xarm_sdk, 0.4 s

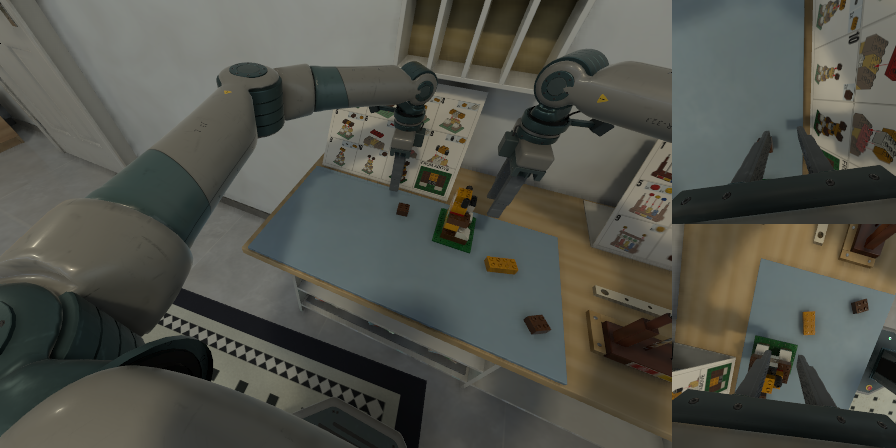R 670 -93 151, 1 0 -100, -99 -10 -1, 48. L 741 143 78, 0 -1 -100, 99 13 0, 48. Camera 127 35 577, 59 29 -75, 43 -90 0
right.set_servo_cartesian([670.4, -93.3, 150.9, -179.6, 0.0, -84.1])
right.set_gripper_position(317)
left.set_servo_cartesian([741.3, 142.8, 77.7, -179.8, 0.5, 97.3])
left.set_gripper_position(321)

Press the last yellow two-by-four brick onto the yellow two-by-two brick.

right.set_servo_cartesian([623.7, -158.0, 68.7, -179.6, 0.0, -73.4])
left.set_servo_cartesian([741.5, 142.1, 77.4, -179.8, 0.4, 97.3])
